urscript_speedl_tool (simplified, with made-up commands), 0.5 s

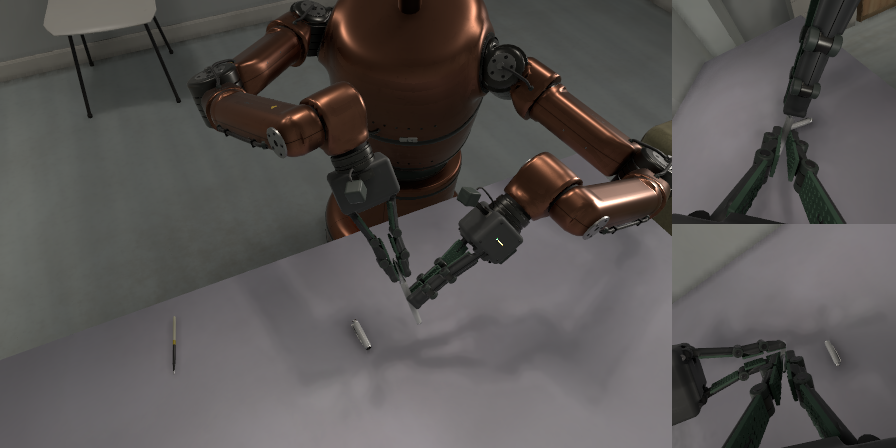R 95 681 474, 37 80 -47, -92 24 -32, 9. L 134 724 450, -71 58 -40, -5 53 85, 10. Camera 1585, 0 77 64, 100 1 0

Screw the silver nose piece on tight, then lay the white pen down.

right: speedl(in_tool([0.000, -0.001, 0.002, 0.01, 0.00, 1.96]), a=5)
right: rq_move(240)
left: speedl(in_tool([0.000, 0.000, 0.000, 0.00, 0.00, 0.00]), a=5)
left: rq_move(255)
